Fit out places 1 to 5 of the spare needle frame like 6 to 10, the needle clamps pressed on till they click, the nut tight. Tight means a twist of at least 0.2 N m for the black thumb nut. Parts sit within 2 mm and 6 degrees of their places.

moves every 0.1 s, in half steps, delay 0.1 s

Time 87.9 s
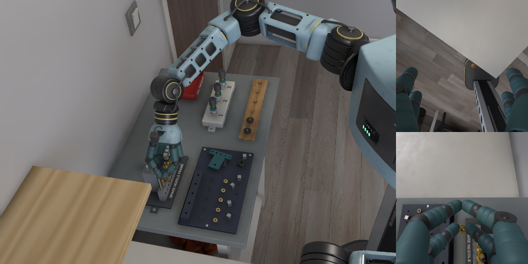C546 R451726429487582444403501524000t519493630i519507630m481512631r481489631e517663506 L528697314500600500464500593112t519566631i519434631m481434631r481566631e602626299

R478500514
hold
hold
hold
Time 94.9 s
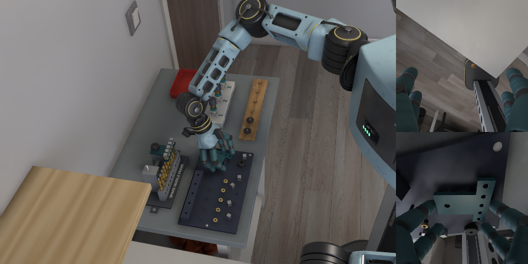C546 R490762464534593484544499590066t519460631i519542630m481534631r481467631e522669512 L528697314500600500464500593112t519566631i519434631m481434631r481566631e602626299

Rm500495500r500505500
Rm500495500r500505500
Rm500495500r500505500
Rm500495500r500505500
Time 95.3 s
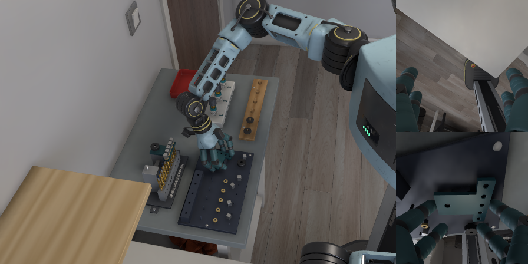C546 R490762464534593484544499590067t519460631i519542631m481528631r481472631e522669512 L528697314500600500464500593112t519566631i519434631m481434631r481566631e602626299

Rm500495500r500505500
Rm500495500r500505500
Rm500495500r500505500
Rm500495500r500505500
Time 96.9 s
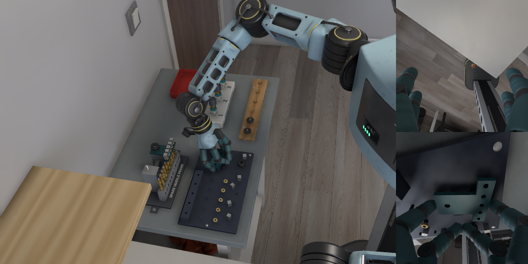C546 R490762464534593484544499590065t519461631i519541631m481507631r481494631e522669512 L528697314500600500464500593112t519566631i519434631m481434631r481566631e602626299

Rt500529493i500455486m500465473r500534473
Rt500530492i500454484m500464472r500536472
Rm500465473r500535473
R502496500
R502478500
R500456498500502500500
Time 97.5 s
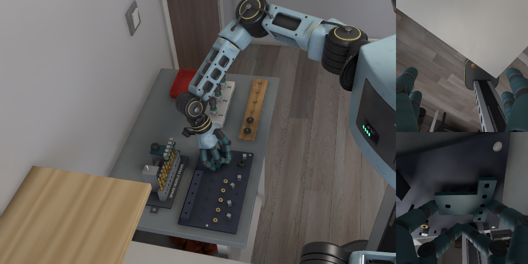C546 R490762464534593484544499590060t519464630i519540631m481505630r481495630e522669512 L528697314500600500464500593112t519566631i519434631m481434631r481566631e602626299

R491436494500512500500
R481428487500526500500
R463418479500548500500
R448412472500564500500
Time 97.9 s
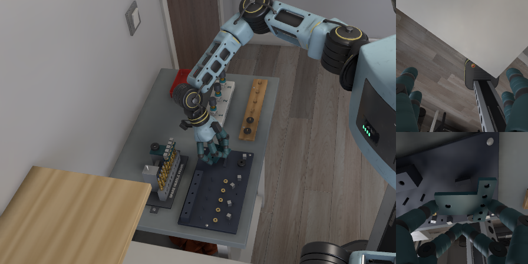C546 R488752463533593482550499587060t519464630i519540631m481505630r481495630e525668515 L528697314500600500464500593112t519566631i519434631m481434631r481566631e602626299

R434410466500576500500
R425416462498580500500
R414440456498580500500
R401464452500578500500
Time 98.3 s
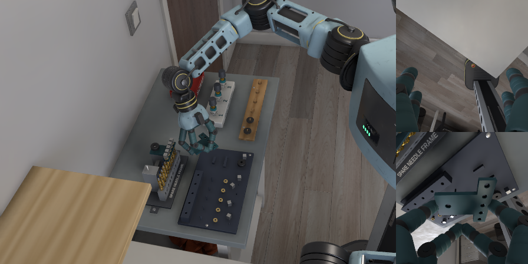C546 R477737457522593470582499557060t519464630i519540631m481505630r481495630e526665516 L528697314500600500464500593112t519566631i519434631m481434631r481566631e602626299

R394484450500576500500
R390494448500574500500e445486438
R390498448498572502500
R395500453500568502500
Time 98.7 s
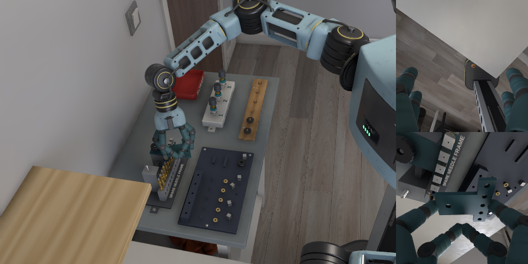C546 R457732448507593463599498513060t519464630i519540631m481505630r481495630e518663508 L528697314500600500464500593112t519566631i519434631m481434631r481566631e602626299

R422510465500552502500
R453522477500534502500
R478520490
R493512497501506504500
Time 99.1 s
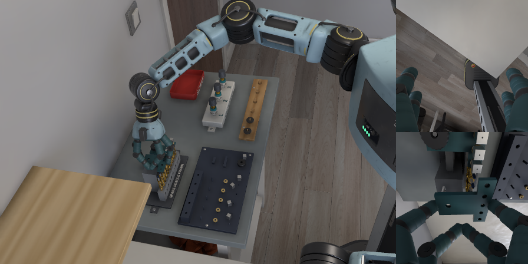C546 R442734441494593463598498479060t519464630i519540631m481505630r481495630e510663497 L528697314500600500464500593112t519566631i519434631m481434631r481566631e602626299

hold
hold
hold
R498506502500500498500
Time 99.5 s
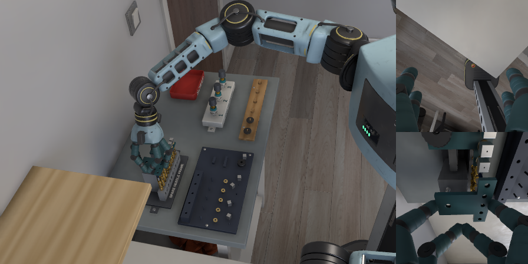C546 R440735440491593463597499476060t519464630i519540631m481505630r481495630e510663496 L528697314500600500464500593112t519566631i519434631m481434631r481566631e602626299

R496512503
R496514501502498498500
R498514500
R502514500
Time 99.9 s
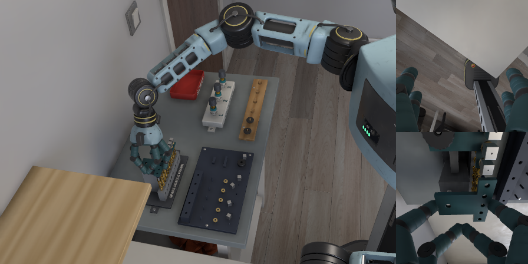C546 R439737441493593463597498476060t519464630i519540631m481505630r481495630e509664495 L528697314500600500464500593112t519566631i519434631m481434631r481566631e602626299

R502514502
R502514502
R502516502
R502516500
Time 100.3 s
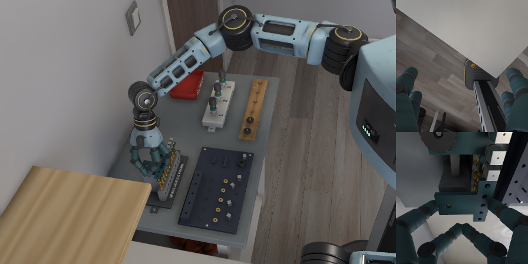C546 R439740441493593464597498477060t519464630i519540631m481505630r481495630e509665494 L528697314500600500464500593112t519566631i519434631m481434631r481566631e602626299

R502516500
hold
hold
hold
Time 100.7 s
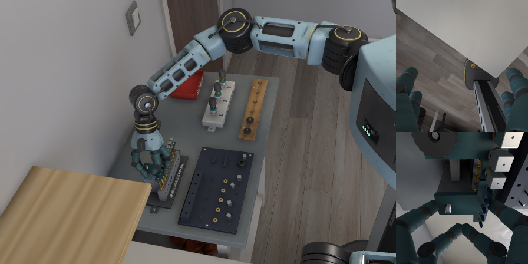C546 R439743441493593464597498477060t519464630i519540631m481505630r481495630e508667493 L528697314500600500464500593112t519566631i519434631m481434631r481566631e602626299

hold
Rt500509499i500477497
Rt500488500i500509500
Rt500483500i500512500
R502500502t500481499i500514499
Rt500497500i500506499
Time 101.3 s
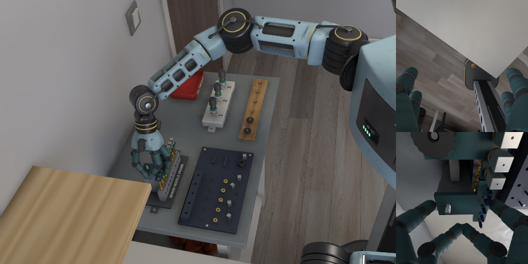C546 R439743441493593464597498477075t519455630i519545631m481505630r481495630e508667493 L528697314500600500464500593112t519566631i519434631m481434631r481566631e602626299

Rt500506501i500498500
Rt500509501i500494500
hold
hold
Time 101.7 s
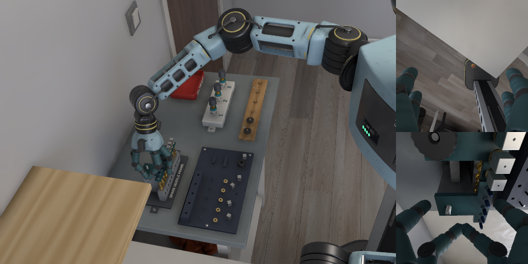C546 R439743441493593464597498477080t519453631i519549631m481505630r481495630e508667493 L528697314500600500464500593112t519566631i519434631m481434631r481566631e602626299

hold
hold
R502480500
R502462500
R504450499
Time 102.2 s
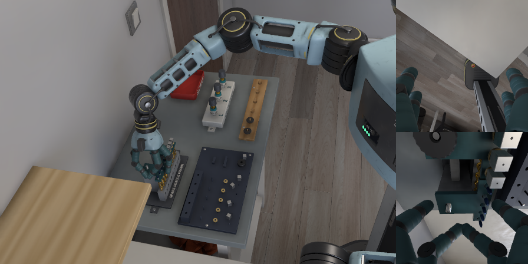C546 R439741441493593464597498477075t519455631i519547631m481505630r481495630e508667494 L528697314500600500464500593112t519566631i519434631m481434631r481566631e602626299

R504450499
R502466500
hold
hold
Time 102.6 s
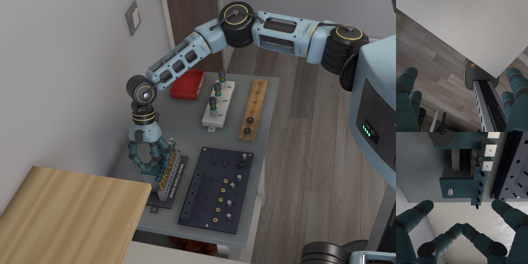C546 R439734441493593464597498477075t519455631i519546631m481505630r481495630e509663495 L528697314500600500464500593112t519566631i519434631m481434631r481566631e602626299

hold
R504498501
hold
hold
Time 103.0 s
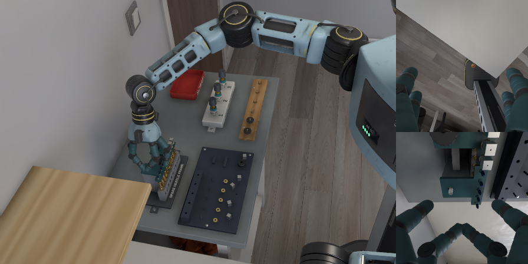C546 R439734441493593464597498477075t519455631i519546631m481505630r481495630e509663495 L528697314500600500464500593112t519566631i519434631m481434631r481566631e602626299

R517492505502494500500t500506500i500493500m500480486r500520486
R534486508504484499500t500512500i500487500m500514501r500486501
R558486515508472498500t500512500i500487500m500514501r500485501
R580494521512462498500t500512500i500488500
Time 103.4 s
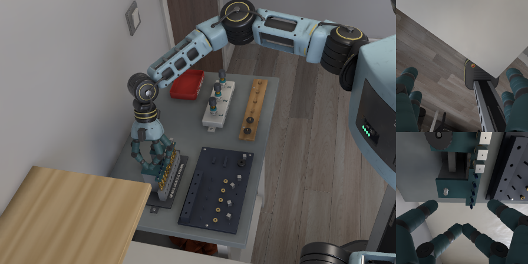C546 R443733442495594465598498483059t519463631i519539631m481509630r481491630e510663497 L528697314500600500464500593112t519566631i519434631m481434631r481566631e602626299

R595504526514452499500t500512500i500488500r500493501e529490541
R602516529515446501500t500512500i500488500e533494544
R604526530516442501500t500510500i500488500e532500540
R604536530517442503500t500505500i500495500e532508539
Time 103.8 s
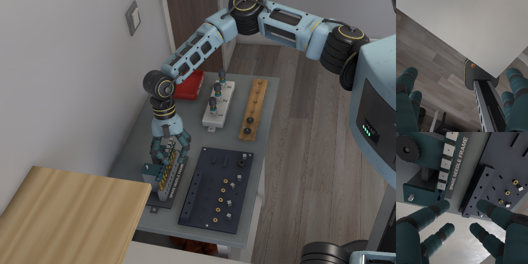C546 R459734447504596473599500512031t519478631i519525631m481519631r481481631e516661505 L528697314500600500464500593112t519566631i519434631m481434631r481566631e602626299

R602544531517442503500t500503500i500495500m500499500r500501500e534512538
R600546531515442505500t500502499i500497499m500496499r500504499e531514533
R600548531513442506500t500507498i500489497m500488496r500512496e536522536
R598546532514444507500t500502499i500497499m500496499r500504499
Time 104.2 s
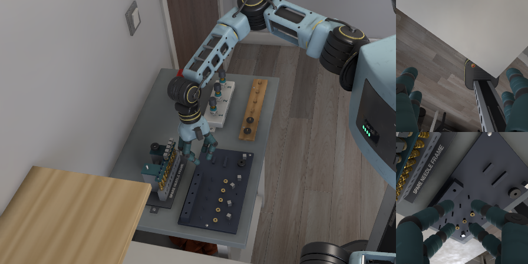C546 R477742452508599485589500546020t519483631i519519631m481517631r481484631e522663513 L528697314500600500464500593112t519566631i519434631m481434631r481566631e602626299

R596546530512444510500t500506498i500491497m500491497r500509497
R593544528512444510500t500497502i500503502m500506502r500494502
R587544526510448510500t500496502
R578542523508454509500
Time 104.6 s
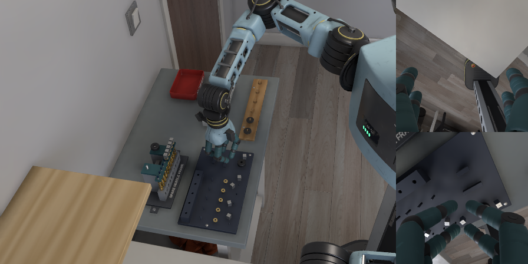C546 R494751458505600495567500574012t519486630i519514630m481512629r481488629e530667519 L528697314500600500464500593112t519566631i519434631m481434631r481566631e602626299

R563540518505464507500
R545536513505474505500
R526524507503486504500
hold
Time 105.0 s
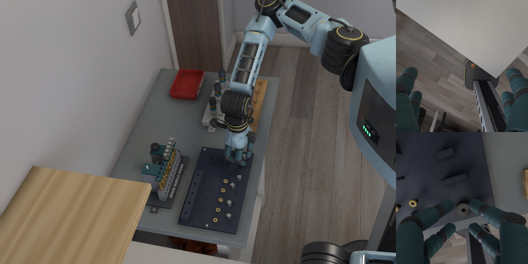C546 R504758462501600500550500587018t519483631i519517631m481517631r481483631e536670523 L528697314500600500464500593112t519566631i519434631m481434631r481566631e602626299

hold
hold
R502510500
R500522500
R500530500
